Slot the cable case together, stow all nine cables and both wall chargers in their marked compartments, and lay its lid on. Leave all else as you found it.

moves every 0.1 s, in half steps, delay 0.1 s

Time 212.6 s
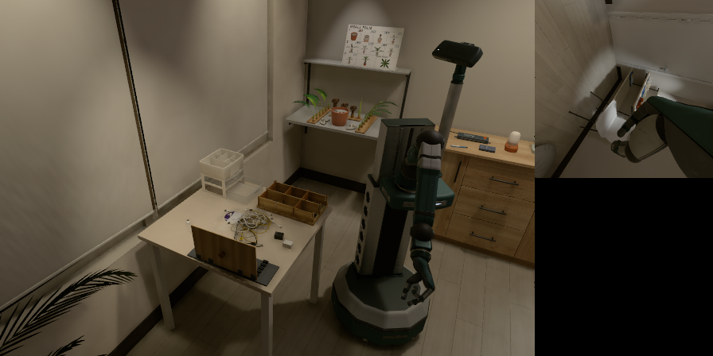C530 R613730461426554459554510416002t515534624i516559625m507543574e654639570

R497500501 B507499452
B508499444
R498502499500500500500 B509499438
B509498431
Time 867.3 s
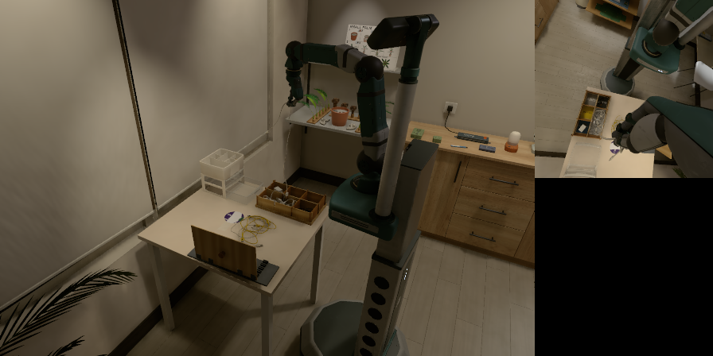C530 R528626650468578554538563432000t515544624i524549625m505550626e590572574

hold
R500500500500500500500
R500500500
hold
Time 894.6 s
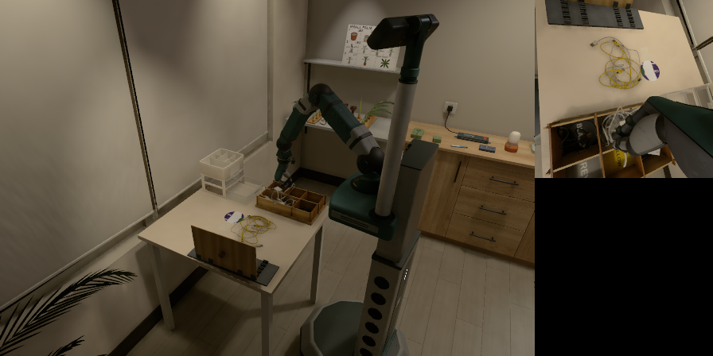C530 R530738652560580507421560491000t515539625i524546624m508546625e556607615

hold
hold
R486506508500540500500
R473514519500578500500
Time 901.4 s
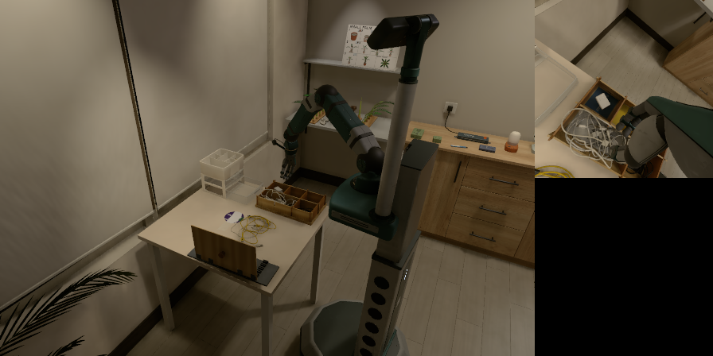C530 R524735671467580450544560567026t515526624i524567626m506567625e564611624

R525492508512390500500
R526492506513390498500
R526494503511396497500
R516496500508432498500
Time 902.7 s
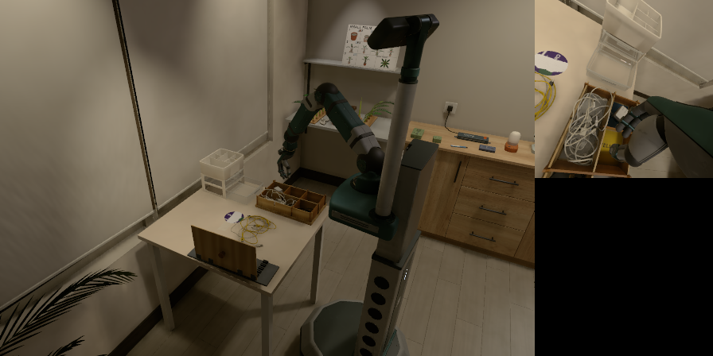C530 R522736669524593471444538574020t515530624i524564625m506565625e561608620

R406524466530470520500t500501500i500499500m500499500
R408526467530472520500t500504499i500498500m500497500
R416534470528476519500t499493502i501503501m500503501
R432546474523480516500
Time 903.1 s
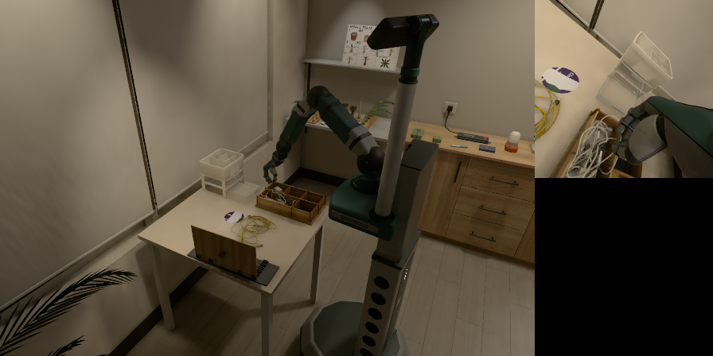C530 R504742664515599495426515566013t515534623i523562625m506562624e552611616

R461556484513488510500
R486560492
R498540496
R499516497
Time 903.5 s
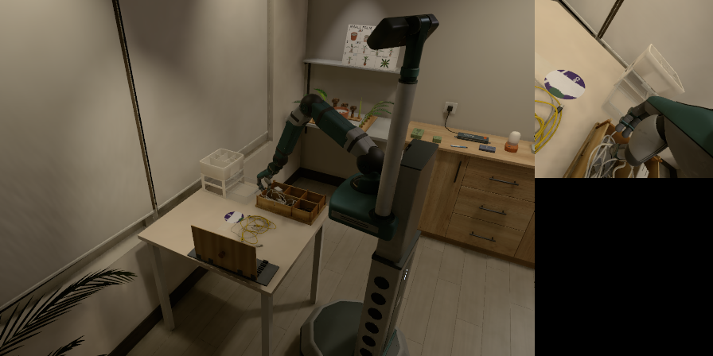C530 R499752662511599501422508563021t515529624i524564625m506565625e547620617

hold
R500500500
R502502501
R502516501
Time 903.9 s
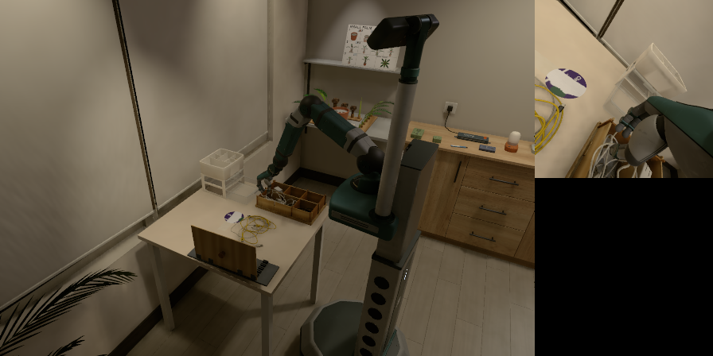C530 R498753662511599501422508563021t515529624i524564625m506565625e547620617

R504530500
R504536500
R504530500
R503518499
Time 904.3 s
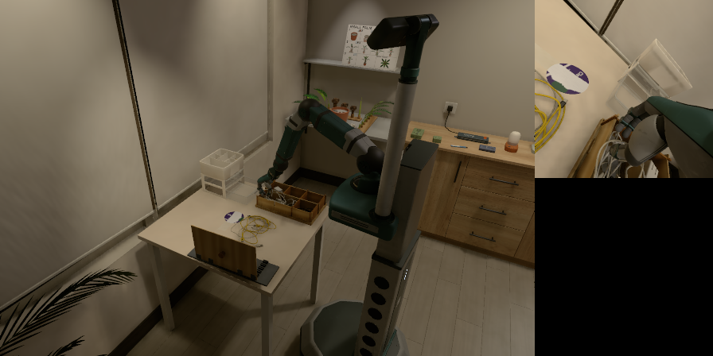C530 R499758663511599501423508563021t515529624i524564625m506565625e546624618

hold
hold
hold
hold
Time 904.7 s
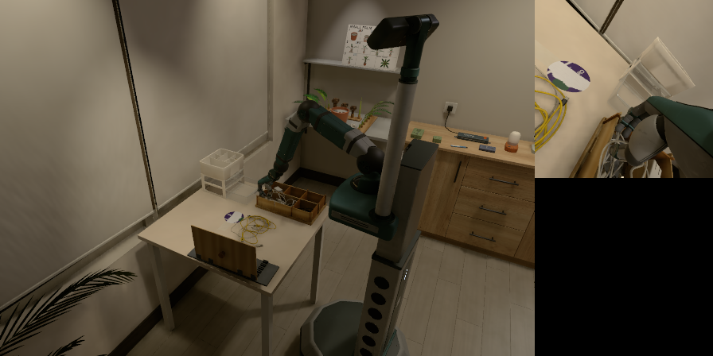C530 R499760662511599501423508563021t515529624i524564625m506565625e545626619

hold
hold
Rt500505500i500496500m500496500
hold
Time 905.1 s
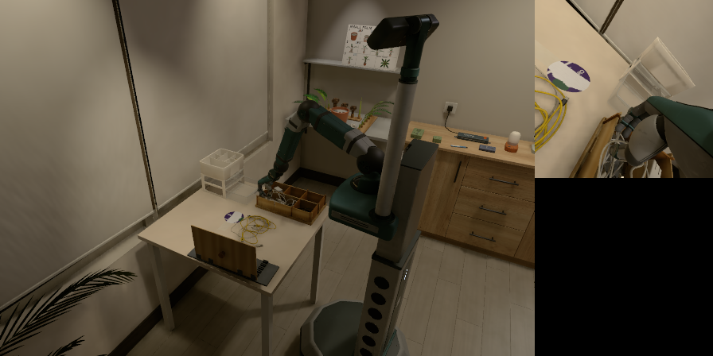C530 R499760662511599501423508563019t515530624i524563625m506564625e545626619

Rt500505500i500496500m500496500
Rt500504500i500496500m500496500
Rt500504500i500496500m500496500
Rt500504500i500495500m500496500
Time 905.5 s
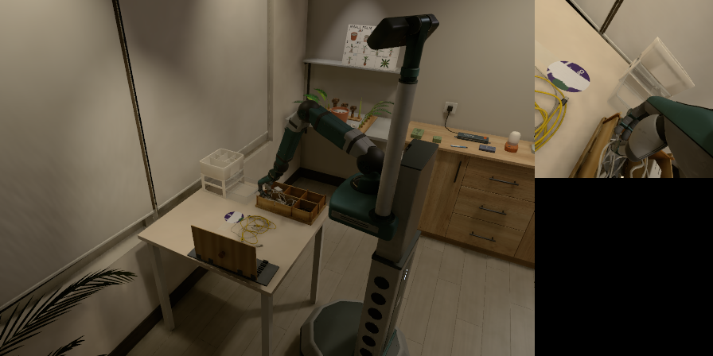C530 R499760663511599501423508563008t515536624i524559625m506559625e545626619

Rt500504500i500495500m500496500
Rt500504500i500494500m500496500
Rt500505500i500493499m500495500
Rt500505500i499493499m500495500
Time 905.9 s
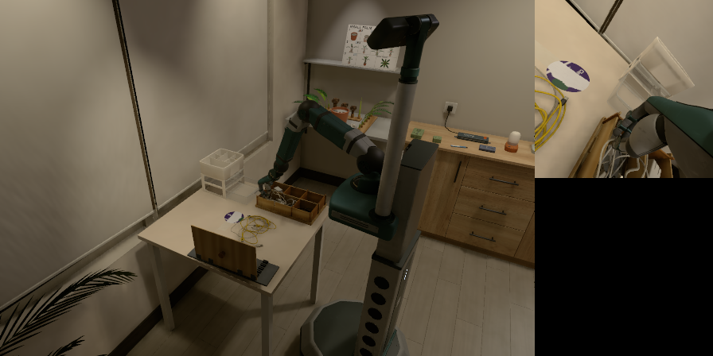C530 R499760663511599501423508563001t515539625i524555626m506555625e546626619

R499500497500500500500t500506500i499493499m500495500
Rt500506499m500494499
Ri499497499m500497498
Rt501513495i498495498m499493496
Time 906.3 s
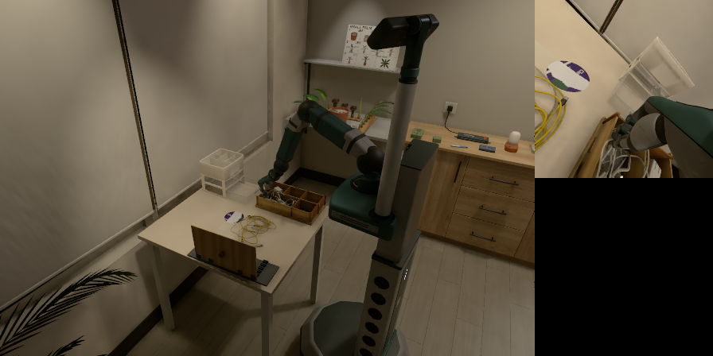C530 R499760663511599501423508563000t515540626i524548625m507552627e546626619

Rt502520492i498493497m499490494
Rt502522491i498492496m498488494
Rt502519493i498494498m498490495
Rt502513496i499498500m499493497
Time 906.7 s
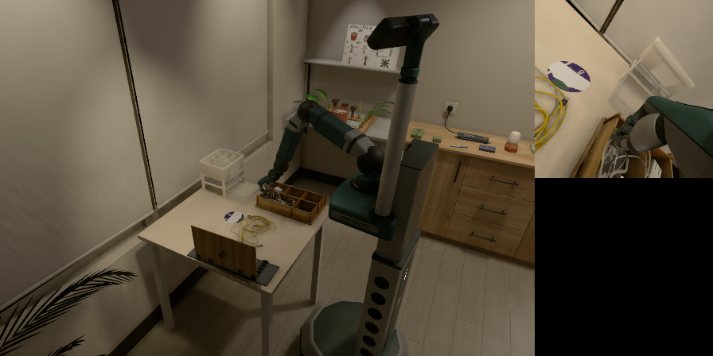C530 R499760662511599501423508563000t514542625i523544624m506551626e545626619

Rt503511496m501494497
Ri500499500
hold
hold
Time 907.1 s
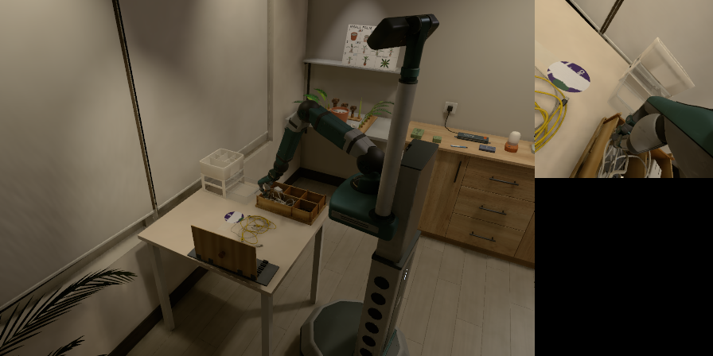C530 R499760662511599501423508563000t514541625i524546624m507551626e545626619

R502498501
R502494501
R500488500
R500482500
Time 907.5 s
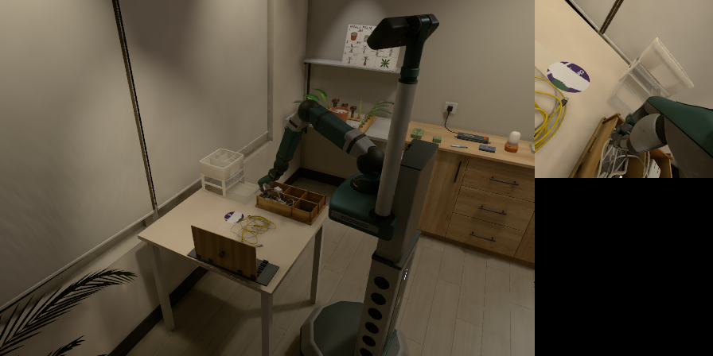C530 R499759662511599501423508563000t515541625i524546624m507551626e546625619

R500482500
hold
hold
hold
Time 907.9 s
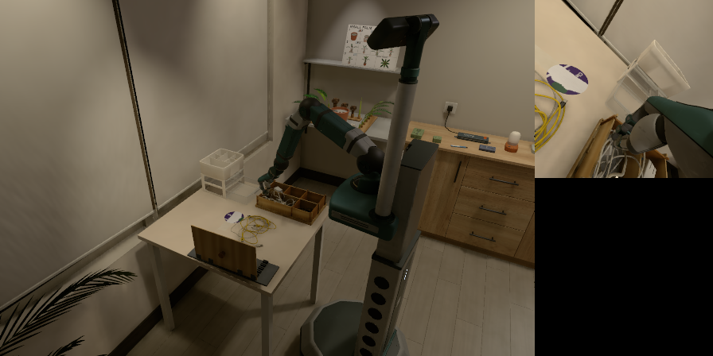C530 R499756662511599501423508563000t515541625i524546624m507551626e546623618

hold
hold
R517494503500504500500
R535490504498506499500
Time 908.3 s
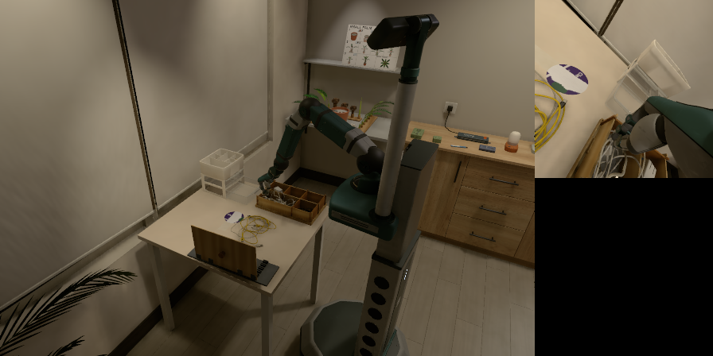C530 R500756663511599501423508563000t515541625i524546624m507551626e547622618

R545494503501506498500
R547504499
R545512498504502500500
R543518497504502500500
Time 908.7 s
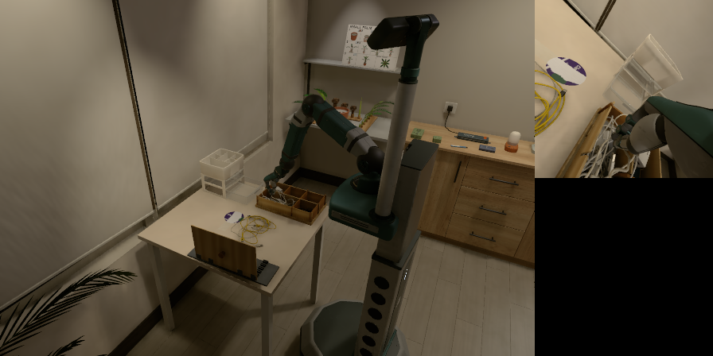C530 R510756663511599502425507566000t515541625i524546624m507551626e550620620

R544520496504500500500
R544520496507500500500
R540524491508500502500
R536530486508500502500
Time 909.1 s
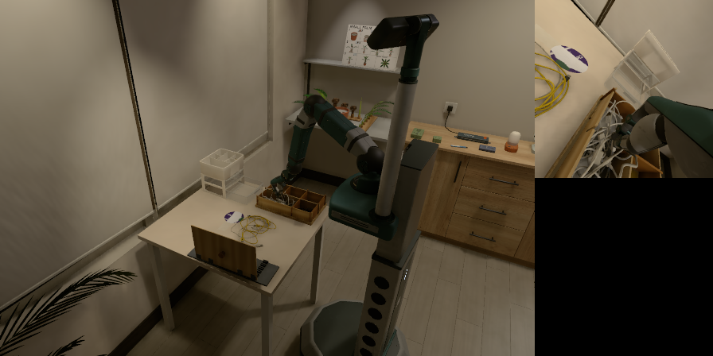C530 R518760662511599507425504566000t515541625i524546624m507551626e552622623

R531534483510498503500
R526532483510496503500
R516522488
hold
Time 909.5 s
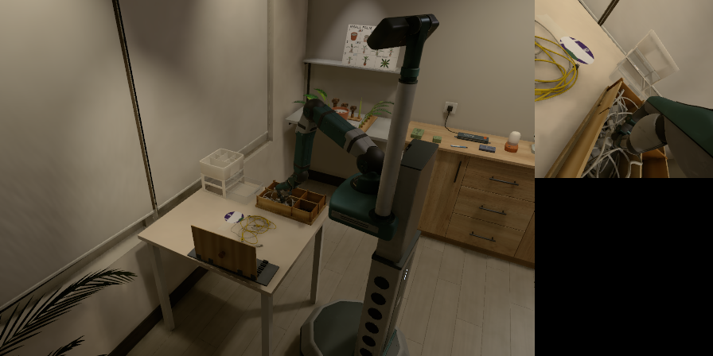C530 R523766659509599512424499565000t515541625i524546624m507551626e552626625

R500502500502500501500
R500500500
hold
hold
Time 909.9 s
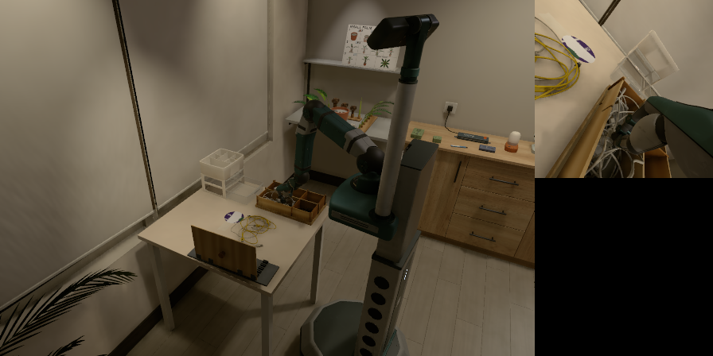C530 R523766659508599513424498565000t515541625i524546624m507551626e552628625

hold
hold
hold
hold
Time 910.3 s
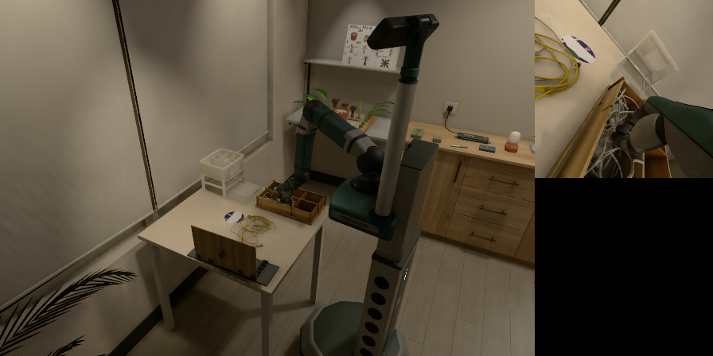C530 R523766659508599513424498565000t515541625i524546624m507551626e552627625

hold
hold
hold
hold
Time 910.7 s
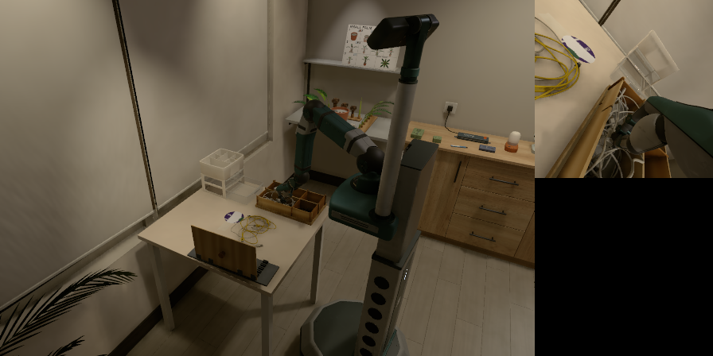C530 R523766659508599513424498565000t515541625i524546624m507551626e552627625

hold
hold
hold
hold
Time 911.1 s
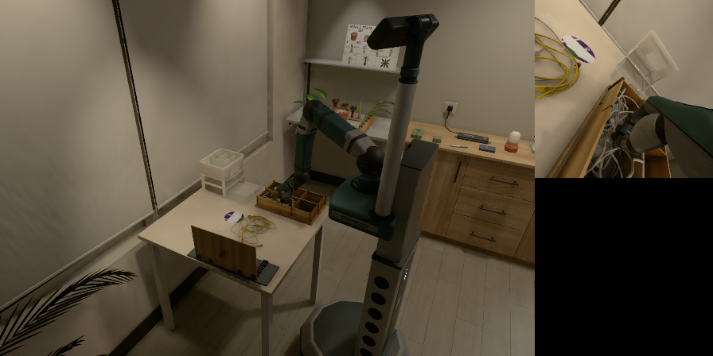C530 R523766659508599513424498565000t515541625i524546624m507551626e552627625

R503496499t501508498i499500500m499497498
R504494498t501498499i501508501m499505499
R504492498t500488500i502516502m499513500
R504494498t501485500i500517501m500514500
